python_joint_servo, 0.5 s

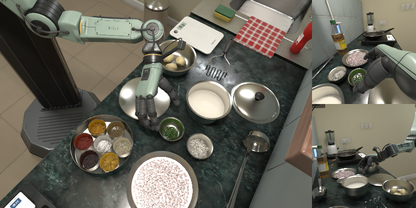R joints -74 30 65 -58 -86 133, 456 574 997, 55 40 -73, 68 -72 12, 105, tips 19 -6 149, 27 118 150, 5 118 150, -16 119 145. Torso joints 762. Camera 767 447 1610, -49 14 -86, 17 98 7
arm.servo_j([-1.298, 0.532, 1.130, -1.018, -1.504, 2.319])
arm.gripper.move(0.105)
arm.move_thumb(0.019, -0.006, 0.149)
arm.move_index(0.027, 0.118, 0.150)
arm.move_middle(0.005, 0.118, 0.150)
arm.move_ring(-0.016, 0.119, 0.145)
torso.move(0.762)

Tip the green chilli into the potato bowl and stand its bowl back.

arm.servo_j([-1.274, 0.591, 0.941, -1.025, -1.421, 2.419])
arm.move_thumb(0.020, -0.006, 0.148)
arm.move_ring(-0.016, 0.120, 0.145)
